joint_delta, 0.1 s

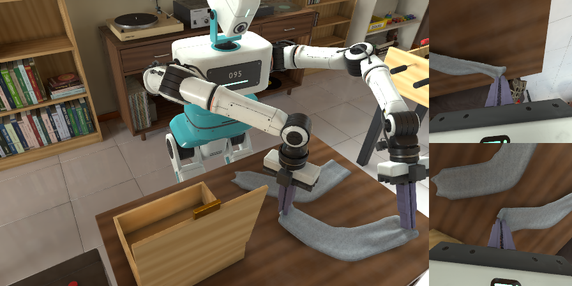R joints 114 5 -122 61 -54 77 -75, 568 -51 59, 3 2 -100, 87 50 4, 4. L joints 108 24 -121 57 -74 50 -154, 740 212 65, 53 -9 -85, 10 99 -4, 4. Torso joints 221. Base. Camera 996 -451 718, -72 32 -62, 40 92 0

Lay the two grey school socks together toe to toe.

R514516502536498495505499 L524516485553481495548499 B500500500
